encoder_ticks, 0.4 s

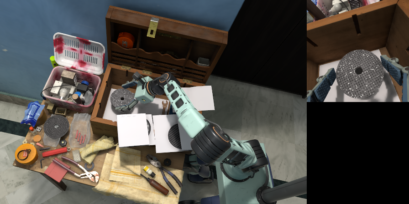R joints 164 -41 108 116 -82 -53 -97, 543 -299 89, 65 -13 -75, -21 -98 -1, 109. Torso joints 248. Camera 538 290 1240, -11 -44 -89, -99 2 11
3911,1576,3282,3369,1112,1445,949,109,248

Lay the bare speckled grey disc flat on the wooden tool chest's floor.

3912,1435,3259,3389,1248,1352,900,99,247
